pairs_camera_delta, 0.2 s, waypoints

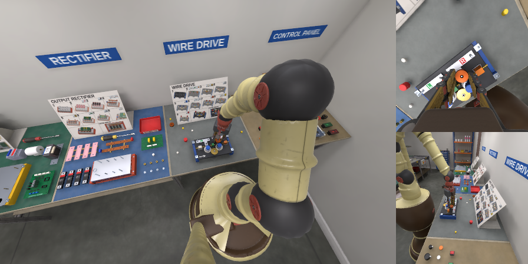R 137 49 882, -1 51 86, 92 33 -19, 35. Base. Camera 1730, 0 -51 -86

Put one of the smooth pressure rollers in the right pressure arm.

position x=+0 y=+2 z=-1 rotation rx=+0.3 ry=+0.0 rz=+0.0 grip=-10 | base forward=+0 left=+0 turn_left=+0.0
